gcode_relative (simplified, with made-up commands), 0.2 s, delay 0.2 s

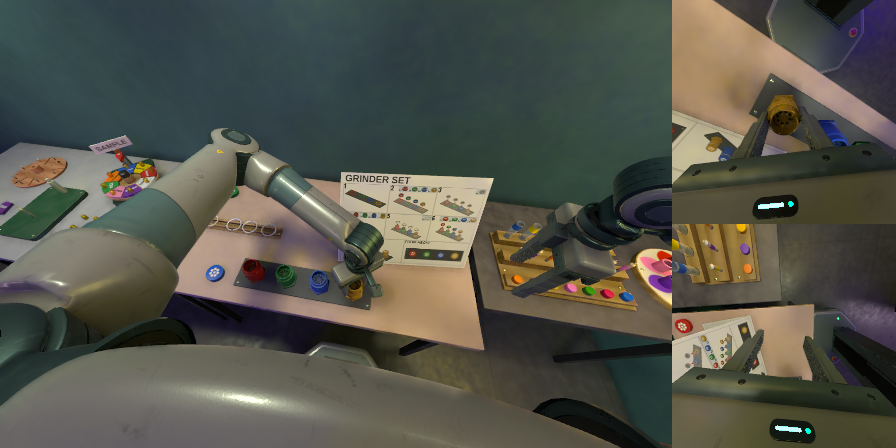R 382 -352 1052, 0 0 -100, -98 21 0, 74. L 366 -1 853, 1 1 -100, -63 78 0, 55. Base. Head 10 55. Camera 125 11 1518, 56 10 -82, 17 -98 0

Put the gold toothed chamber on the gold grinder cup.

T2 G91 G1 X0.2 Y0.7 Z-0.1 A0.0 B0.1 C-25.5 S49.1
